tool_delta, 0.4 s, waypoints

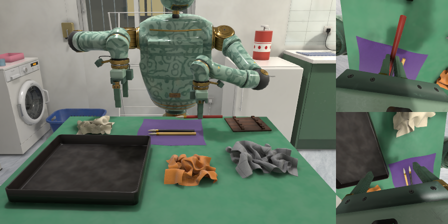R -176 302 938, -1 100 1, 7 -1 100, 110. L 135 409 1032, 1 100 1, -2 1 -100, 12. Base. Camera 479, 0 36 93, 100 1 0

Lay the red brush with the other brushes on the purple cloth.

R500500500 L410532503499499502488 B500500500
